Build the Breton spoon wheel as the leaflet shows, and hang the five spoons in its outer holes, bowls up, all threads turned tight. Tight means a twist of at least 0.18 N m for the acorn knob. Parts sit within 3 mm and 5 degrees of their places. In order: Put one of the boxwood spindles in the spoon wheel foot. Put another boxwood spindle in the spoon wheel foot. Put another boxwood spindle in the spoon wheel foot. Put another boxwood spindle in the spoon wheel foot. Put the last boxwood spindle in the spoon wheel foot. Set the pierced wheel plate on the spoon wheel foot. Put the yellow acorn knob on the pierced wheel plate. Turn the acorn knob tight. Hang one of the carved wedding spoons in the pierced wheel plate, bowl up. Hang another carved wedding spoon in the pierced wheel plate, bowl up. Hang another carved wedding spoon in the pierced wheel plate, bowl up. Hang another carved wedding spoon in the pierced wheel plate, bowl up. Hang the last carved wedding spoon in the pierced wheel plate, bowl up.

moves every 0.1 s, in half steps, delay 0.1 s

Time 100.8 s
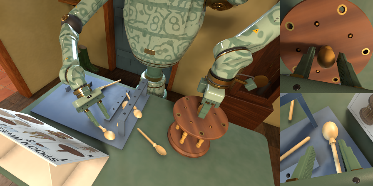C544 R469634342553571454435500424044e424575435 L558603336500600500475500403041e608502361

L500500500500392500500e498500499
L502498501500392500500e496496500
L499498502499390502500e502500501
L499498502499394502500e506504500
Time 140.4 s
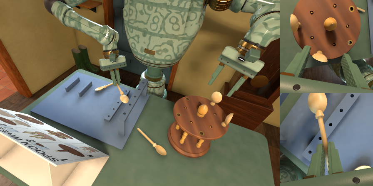C544 R478620389518591463411499455008e406552444 L568583344472595486427488567058e647540383

R518412464492502505500e508452462 L456442465520474508500
R533422442484502507500e527464442 L453440467518474509500
R541432428480504507500e537470433 L453442471518476509500
R546436419474504507500e547472430 L454440476518476509500
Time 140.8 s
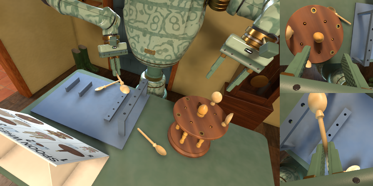C544 R482603380514589456410492456008e411543433 L559570337467594494417474550058e635544371

R552434417471504508500e553472430 L452440479520476510500
R554436418467504507500 L452444479520476510500
R557436421466504506500e561458438 L451446477520476510500
R558436422463502507500e577410435 L449450471520476510500
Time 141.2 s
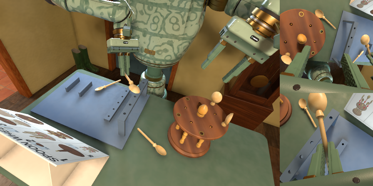C544 R493590363508578438410479462008e422537419 L549558332461592502412462530058e625541362

R558436422463502507500e594364440 L447456466520478510500e469486481
R558436424464502505500e614348456 L451464461518478509500e444482472
R556434423464502505500e638350472 L450466457519478507500
R552434428464504505500e647370491 L452470458518480509500
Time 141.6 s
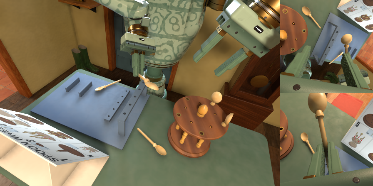C544 R505576346503559419410466472008e446507409 L538549325454589509412454509058e612536356

R548438433466504504500e647404504 L458478460516480508500
R538450446473502504500e615440508 L466484467512484507500
R525466465482500502500e574470508 L476488478507490505500
R510484485489500500500 L487494489503494503500
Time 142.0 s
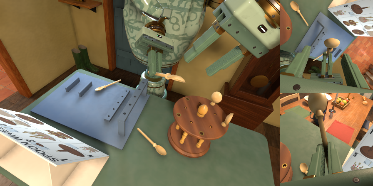C544 R515565333500541409411458481008e470493410 L530545317449585514414449493058e603534353

R501492496
L500500500
hold
R502500501
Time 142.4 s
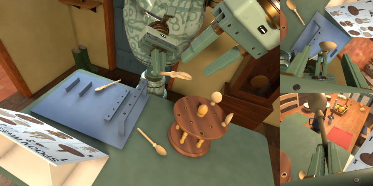C544 R516563332500538407411458483008e471493410 L529544316448584513415448491058e603534353

L495506502
L490514503501498498500
L483526506
L475536510500498496500
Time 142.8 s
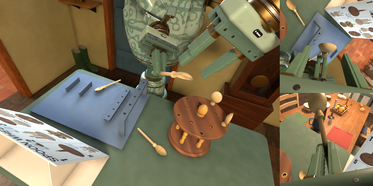C544 R516563332500538407411458483008e471493410 L527547317448584513414449490058e602535353

L476534508500496496500
L481524505
L490514505
hold
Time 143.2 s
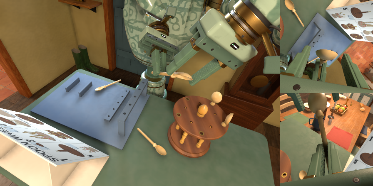C544 R516563332500538407411458483008e471493410 L523553318450586512414451489058e600538352

hold
hold
L500498500500500500460
L500498500500500500460
L502498501500500500460
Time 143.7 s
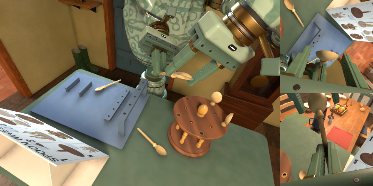C544 R516563332500538407411458483008e471493410 L523553318450586512414451489036e600538352

L501498503500500500490
L499498502500500500490
R499500502 L499498502500500500490
hold
hold
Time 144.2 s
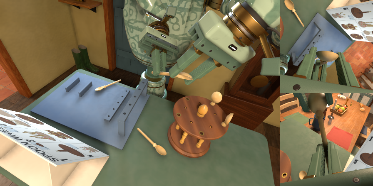C544 R516563332500537407411458483008e471493410 L523553318450586512414451489036e600538352

hold
hold
R499500502502500501523
hold
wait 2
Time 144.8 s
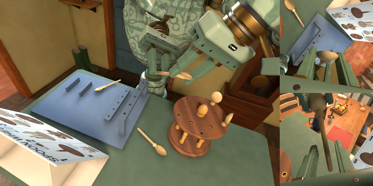C544 R516564332500538408411458483031e471493410 L523553318450586512414451489036e600538352

R500496504
R501492515
R499490530 L504496500498500499500
R499492547502500501500 L513486499496500499500
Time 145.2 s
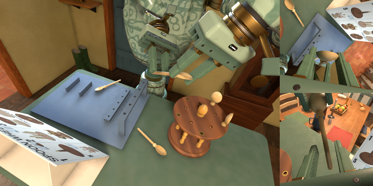C544 R515562336500538408411458482031e471491411 L524552317450586512413451489036e601538352

R499508547507498503500e499480513 L524486499489502496500
R500546528516494504500e495506496 L533502498478504489500
R499582508524490505500e483542476 L537520497469504486500
R500606494528490505500e467572464 L536528495468504483500
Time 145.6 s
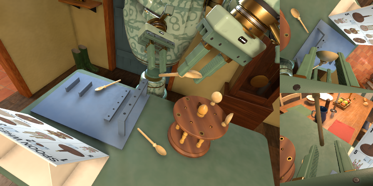C544 R515574341503550413413458473031e469493411 L531554317457590497410457498036e606538354

R499614491530488505500e458594460 L536526495466504482500
R499616491532488506500e466594465 L538526496466506482500
R498612493532488506500e473588475 L537522497465506484500
R500612494530488505500e480592479 L539524498465504484500
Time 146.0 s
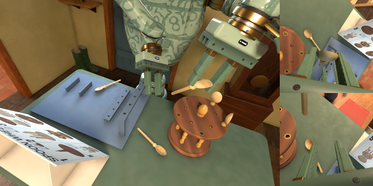C544 R515598338507568427418462457031e463512403 L538559316467591475406469511036e614542357

R498612493530486505500e480600486 L537524497465504484500
R497616492530486505500e489604489 L537524497466504482500
R497610492530488505500e500602496 L536522497468504483500
R498604493528488506500e506606502 L537522499467506485500
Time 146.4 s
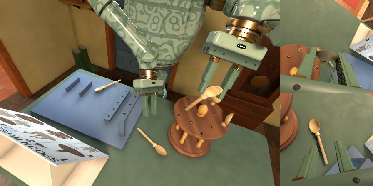C544 R515622336510583445424470442031e461533401 L546565315477586454403484520036e621545361

R500590496524490505500e510602506 L537520497465506484500
R499564497518494503500e512572509 L536522497465504484500
R498538499512496502500 L530526499471502487500
R500516500 L519532501482502491500
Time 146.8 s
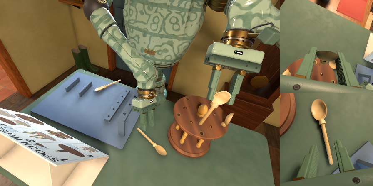C544 R514634335510589455427476436031e463548402 L552569314483576437403498524036e629549366

L508530501
L502518501
L499506502
hold
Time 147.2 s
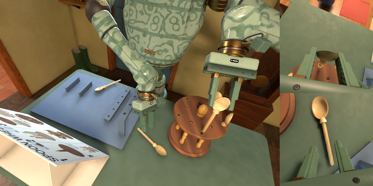C544 R514635335510589455428476436031e464549402 L554573314484574435403500524036e630550368

hold
hold
R500498500500500500486 L499502502497500501500
R500500500 L499506502
R501506498 L501512503
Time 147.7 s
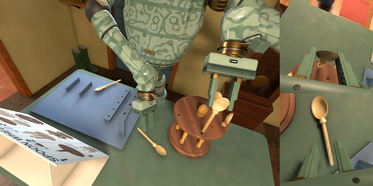C544 R514635335510589455427476436017e464549402 L553574314483574434403500524036e630551368

R503516493 L501518503499500502500
R505530483498500499500e520540508 L499536502
R507540477e529556513 L500552500
R504536480 L500572500
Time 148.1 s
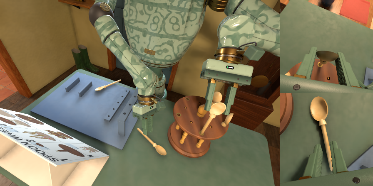C544 R515640332510589455427476436017e468556404 L553581314483574434403499524036e631553370

R501524487 L501582503
R502510494 L500578504
R500504500 L500566504
L501544503
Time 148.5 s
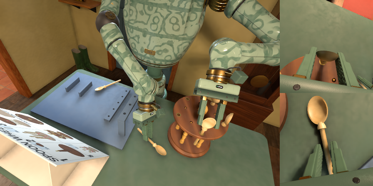C544 R515644330510589455427475436017e471560405 L553597314483573434403499524036e632559372

L499522502
hold
hold
R500500500500500500483 L502500501500500500522
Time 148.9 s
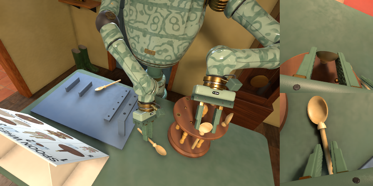C544 R515644330510589455427475436017e471560405 L553600314483573434403499524036e632560373

hold
hold
hold
R501496503 L499496502
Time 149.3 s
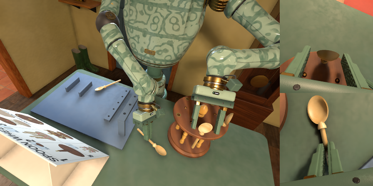C544 R515644330510589455427475436007e471560405 L554600314483573434403499524058e632560373

R503486503 L502486511
R503474503 L504472523
R505458498496496499500 L501452526505496504500
R508442495491494496500 L495438524512492509500
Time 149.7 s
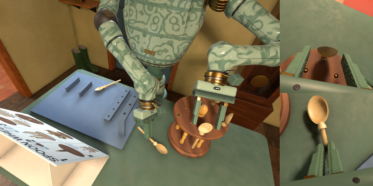C544 R516639330511588454428475435007e468556404 L554595318483574435403498523058e633558373

R506430490485492494500 L487430510519488516500
R500424483481492493500 L478426500524484520500
R495420479480490492500 L474426494527482524500
R487418478478488489500 L472426495529482524500
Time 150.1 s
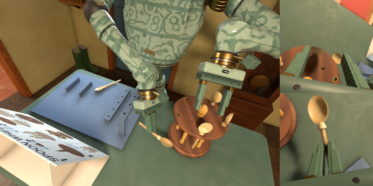C544 R517623327518581444431470435007e460547403 L550580319478581445402481511058e630552369

R478422481477486489500 L469428497527484524500
R469424481475486488500 L464432499527484524500
R467426481475486486500 L458438499527484524500
R465424480475486486500 L452442501527482524500
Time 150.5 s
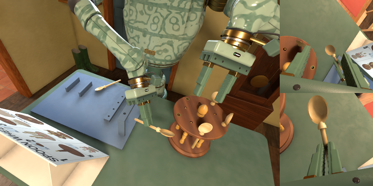C544 R511607323530568433434464434007e446543406 L543566318469586460407464494058e623547362

R468426483475486488500e443490525 L447448503525484523500
R471426487475488488500e450494523 L445452504527484525500
R478428489475488486500e454500525 L447462503527484525500
R482432491475486486500 L452470503527484525500
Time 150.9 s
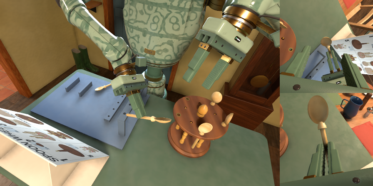C544 R504589320544550425437457435007e435541411 L531556319457586474417450473058e614543357

R487434495475486486500 L455480500527486524500
R491434496476488484500e468526526 L458490499527486524500
R494440498479490488500e476530523 L460498497525488525500
R496450499481490488500e485526516 L469504497524488522500
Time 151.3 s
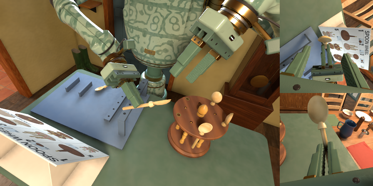C544 R502578319553535423439453437007e428545416 L523553319446583485428445457058e609544355

R498462499487492490500e489518513 L477506498519490518500
R497474501490496494500e493512508 L486502499511494511500
R499486502494498498500e496506505 L494500500504498506500
hold
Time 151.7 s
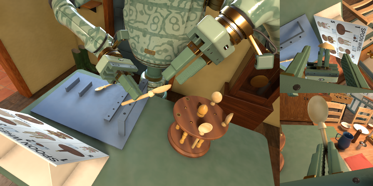C544 R502572319557526422439451438007e426547418 L519554318439579490436444448058e608546355

hold
hold
L496504500
L491510501
L485520501503498499500
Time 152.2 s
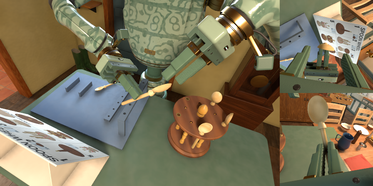C544 R502572319557526423439451438007e426547418 L519555318439578490436443448058e607547355

L479526498
L475530497502498501500
L477530498502498501500
L484522498
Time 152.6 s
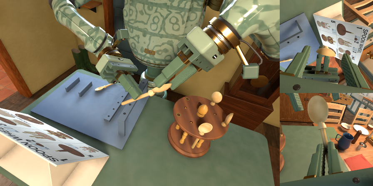C544 R502572319557526423439451438007e426547418 L514561317439579491436445446058e604550355

L490514498
hold
hold
hold
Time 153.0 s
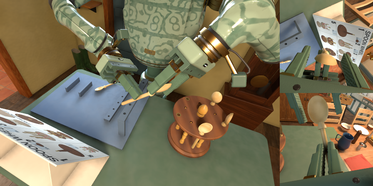C544 R502572319557526423439451438007e426547418 L513563317439579491437445446058e602551355

L501498503500500500460
L499498502500500500460
L500500500500500500460
L500500500500500500490
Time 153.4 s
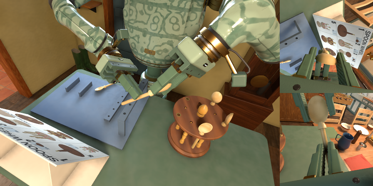C544 R502572319557526422439451438007e426547418 L512563317439579491437445446036e602551355

L502500501500500500490
L501498503500500500490
hold
hold
hold
